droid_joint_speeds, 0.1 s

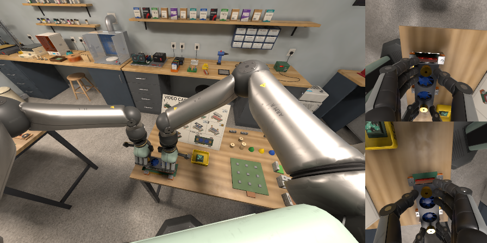R joints 101 7 -121 106 -58 4 29, 426 -5 87, -3 1 -100, -92 38 3, 31, tips 0 -25 145, 23 22 147, 0 23 147, -23 22 147. L joints 96 26 -116 104 -67 1 -35, 475 122 87, -4 1 -100, 92 -38 -4, 30, tips 0 25 145, 23 -22 147, 0 -24 147, -23 -22 146. Torso joints 781. Base. Head -10 46. Camera 135 -13 708, 68 -12 -72, -17 -98 0

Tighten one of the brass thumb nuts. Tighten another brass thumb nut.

[0.29, -0.27, -0.35, -0.01, 0.35, 0.23, -2.02, 0.76, 0.000, 0.000, 0.000, 0.000, 0.000, 0.000, 0.000, 0.000, 0.000, 0.000, 0.000, 0.000, -0.22, 0.19, 0.30, 0.01, -0.14, -0.12, 2.08, 0.76, 0.000, 0.000, 0.000, 0.000, 0.000, 0.000, 0.000, 0.000, 0.000, 0.000, 0.000, 0.000, -0.001, 0.000, 0.000, 0.00, 0.00, 0.00]
